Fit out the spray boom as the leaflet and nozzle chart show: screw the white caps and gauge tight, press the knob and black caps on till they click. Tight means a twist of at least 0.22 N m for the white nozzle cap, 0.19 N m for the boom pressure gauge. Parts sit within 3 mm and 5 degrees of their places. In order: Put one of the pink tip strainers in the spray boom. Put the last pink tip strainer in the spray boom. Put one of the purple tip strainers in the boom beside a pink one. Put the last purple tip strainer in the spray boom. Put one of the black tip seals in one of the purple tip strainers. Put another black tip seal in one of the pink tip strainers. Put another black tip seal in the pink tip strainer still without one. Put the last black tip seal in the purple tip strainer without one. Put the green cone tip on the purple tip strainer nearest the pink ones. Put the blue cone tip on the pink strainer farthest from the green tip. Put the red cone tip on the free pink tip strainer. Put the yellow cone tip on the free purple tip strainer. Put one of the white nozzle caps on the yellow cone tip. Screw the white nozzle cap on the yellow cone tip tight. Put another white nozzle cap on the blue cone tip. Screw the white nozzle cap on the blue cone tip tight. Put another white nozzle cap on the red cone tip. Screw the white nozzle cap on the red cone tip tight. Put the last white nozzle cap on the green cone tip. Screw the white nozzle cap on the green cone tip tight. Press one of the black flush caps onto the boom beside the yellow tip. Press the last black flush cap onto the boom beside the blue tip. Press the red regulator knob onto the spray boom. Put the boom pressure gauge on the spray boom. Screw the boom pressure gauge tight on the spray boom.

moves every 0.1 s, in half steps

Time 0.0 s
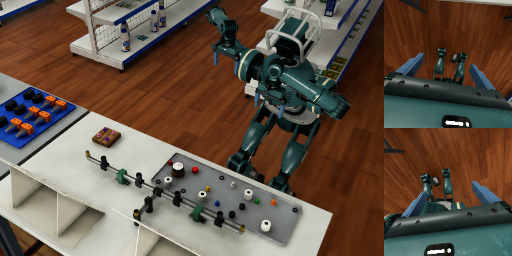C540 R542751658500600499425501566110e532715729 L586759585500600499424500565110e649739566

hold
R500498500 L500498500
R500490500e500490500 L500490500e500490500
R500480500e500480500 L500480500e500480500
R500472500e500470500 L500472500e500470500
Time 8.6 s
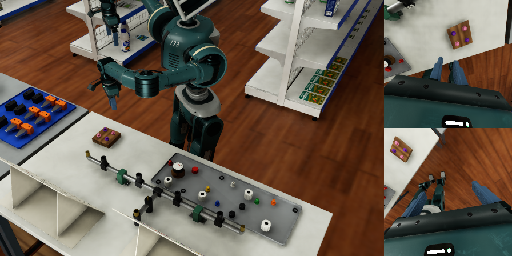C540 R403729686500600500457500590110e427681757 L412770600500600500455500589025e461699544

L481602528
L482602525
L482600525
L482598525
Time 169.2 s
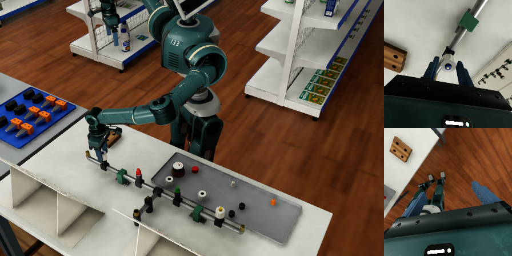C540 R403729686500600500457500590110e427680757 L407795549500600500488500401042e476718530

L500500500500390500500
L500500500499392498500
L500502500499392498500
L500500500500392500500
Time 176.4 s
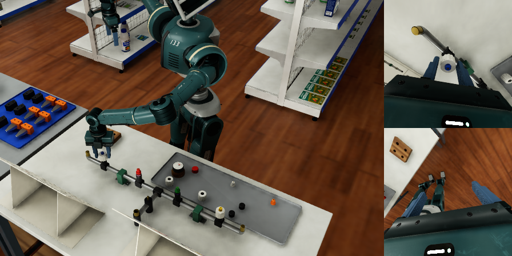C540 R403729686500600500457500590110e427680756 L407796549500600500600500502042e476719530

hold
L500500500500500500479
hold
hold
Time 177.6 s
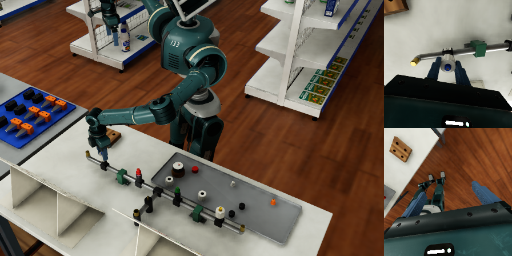C540 R403729686500600500457500590110e427681756 L407796549500600500554500416033e475718530

L498502501501608502500
L498502501501608502500
L498502501501608502500
L498502501501608502500
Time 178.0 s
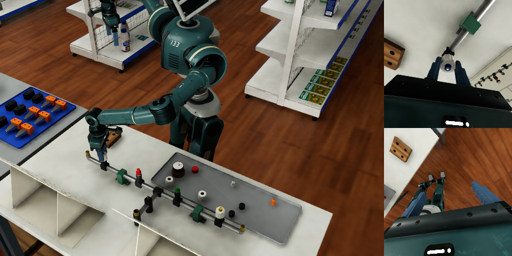C540 R403729686500600500457500590110e427681756 L407796549501600499477500403033e475719531

L500502500501610502500e498496501
L500502500502608501500
L498502501502608501500
L498502501502608501500
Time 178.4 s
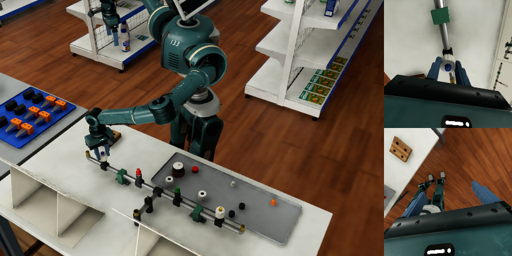C540 R403729686500600500457500590110e427680757 L407796549501600499414500449033e475718531

L498502501502608501500
L500502500502608501500
L500502500502608501500
L500502500502608501500
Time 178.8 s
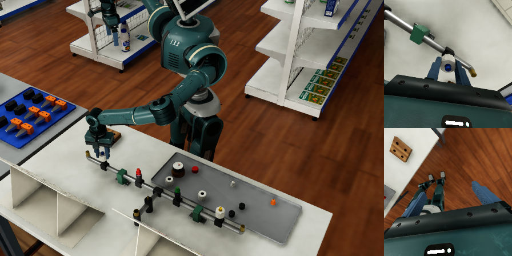C540 R403729686500600500457500590110e427680757 L407796549500600499403500526033e476719530

L500502500502610501500e496496501
L498502501502610501500
L498502501501608502500
L500502500501608502500
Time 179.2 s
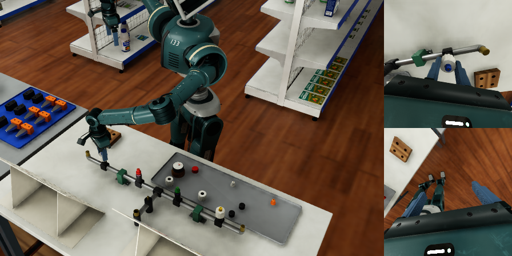C540 R403729686500600500457500590110e427680757 L407796549500600499452501587033e475718531

L500502500502608501500
L500502500502602501500
L500500500502564501500
L500500500502522501514
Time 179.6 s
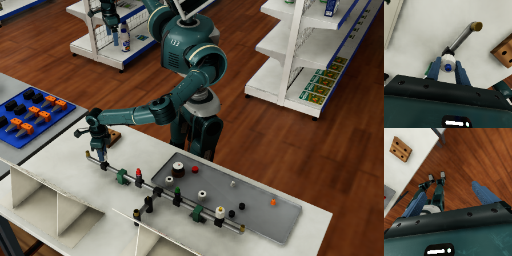C540 R403729686500600500457500590110e427680757 L407797549500600499508501600034e475719531

L500500500502504501509
hold
hold
hold
hold
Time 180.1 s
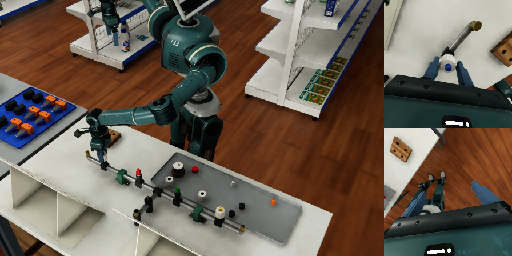C540 R403729686500600500457500590110e427680757 L407797549500600500509500600042e476719530

L500500500500454500500
L500500500499410498500
L500500500499394498500
L498500501500392500500e496494501
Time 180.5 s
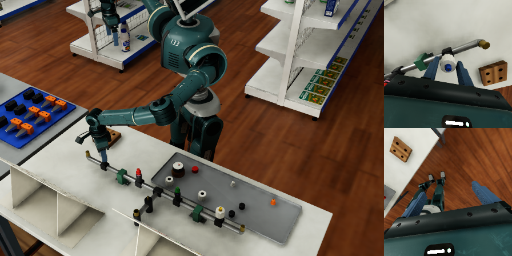C540 R403729686500600500457500590110e427680757 L407797549500600500449500586042e476719530

L500500500500392500500
L501500502500392500500
L501500502500392500500
L500500500499392498500
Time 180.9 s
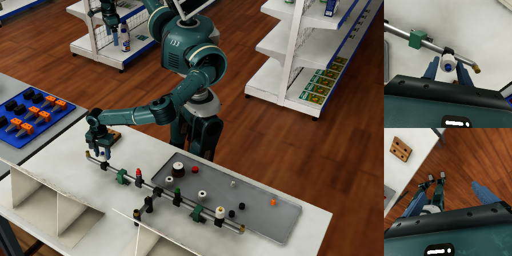C540 R403729686500600500457500590110e427680756 L407797549500600500403500523042e476719530

L500500500501392498500
L500500500502392499500
L499500498500392500500e498496501
L500500500500392500500
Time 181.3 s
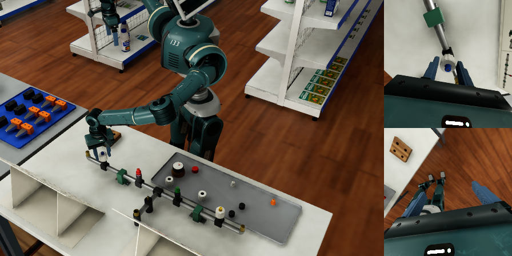C540 R403729686500600500457500590110e427680757 L407797549500600500415500447042e476719530

L500500500500390500500
L500502500499390498500
L500500500499392498500
L500500500499392498500
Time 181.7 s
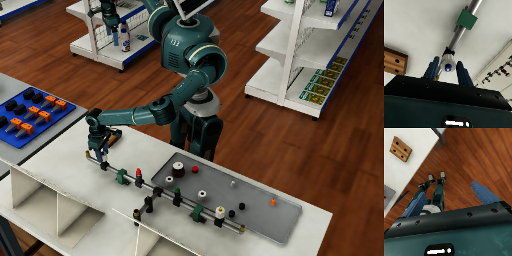C540 R403729686500600500457500590110e427680757 L407797549500600500480500402042e475719531

L500500500500392500500e500494500
L500500500500392500500
L500498500500394500500
L500500500499392498500
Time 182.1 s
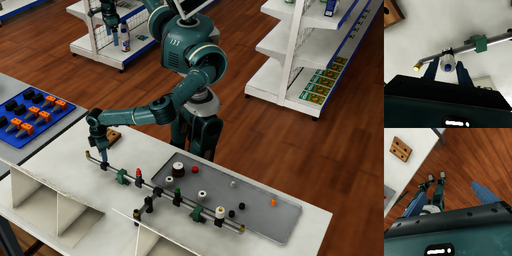C540 R403729686500600500457500590110e427680757 L407797549500600500556500417042e476719530

L500500500499392498500
L500500500499392498500
L500500500500390500500
L500500500500398500500e498494501
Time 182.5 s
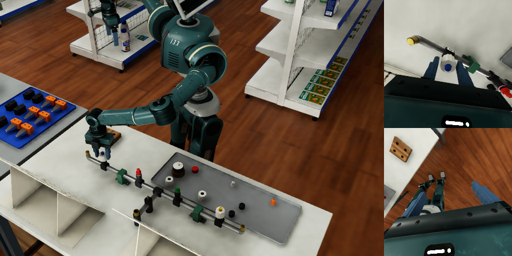C540 R403729686500600500457500590110e427680757 L407797549500600500599500483042e476719531

L500500500500436500500
hold
hold
L500500500500500500479
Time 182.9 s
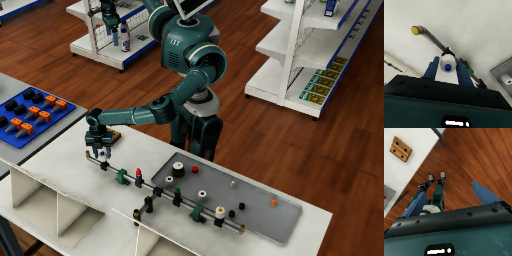C540 R403729686500600500457500590110e427680757 L407797549500600500600500502042e475718531

hold
hold
hold
L500500500500508500500
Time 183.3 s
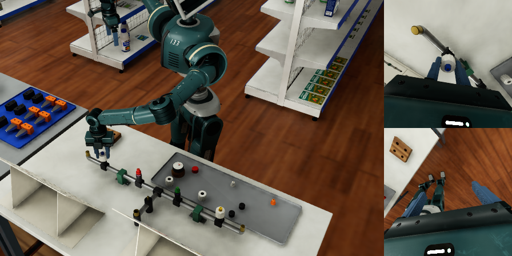C540 R403729686500600500457500590110e427680757 L407797549500600500600500501033e475718531

L500500500500542500500
L500500500500580500500
L500502500500598500500
L500502500500600500500
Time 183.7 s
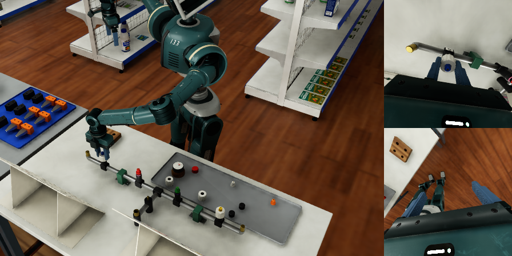C540 R403729686500600500457500590110e427680757 L407797549500600500584500446033e475719531

L500502500501602502500
L500502500501602502500
L498502501501602502500
L498502501501602502500
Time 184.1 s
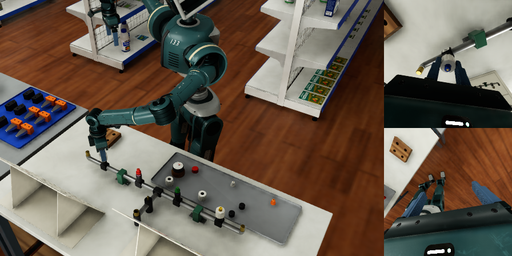C540 R403729686500600500457500590110e427680757 L407797549500600500525499403033e475719531

L498502501501602502500
L498502501502602501500
L498502501502602501500e501496498
L498502501502600501500
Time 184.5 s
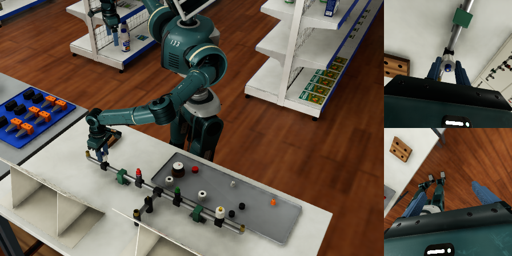C540 R403729686500600500457500590110e427681756 L407797549501600499452499412033e475719531

L498502501502602501500
L498502501502602501500
L498502501502602501500
L499502502502602501500
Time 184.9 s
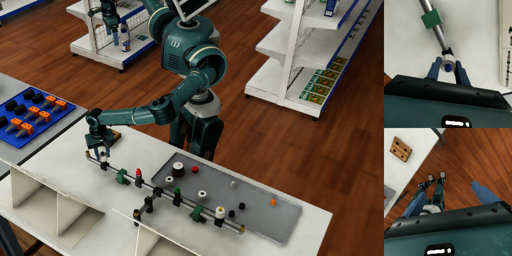C540 R403729686500600500457500590110e427681756 L407797549500600499405500469033e475719531

L499502502502602501500e502496499
L499502502502602501500
L501502502502600501500
L501502502502598499500
